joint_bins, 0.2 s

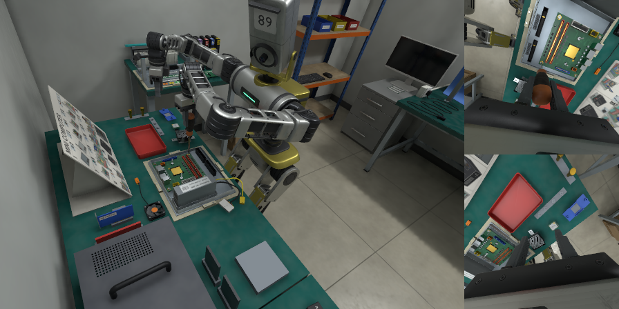R joints 97 77 -76 120 -78 107 74, 341 -330 220, 0 0 -100, -50 -87 0, 52. L joints 101 -5 -85 97 101 -92 -160, 299 -107 191, 1 0 -100, 99 15 1, 28. Torso joints 370. Base. Camera 677 675 777, -47 -60 -64, -84 52 13

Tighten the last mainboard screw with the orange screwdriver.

128 128 128 128 128 128 128 121 130 128 128 127 131 128 164 43 128 128 128 128
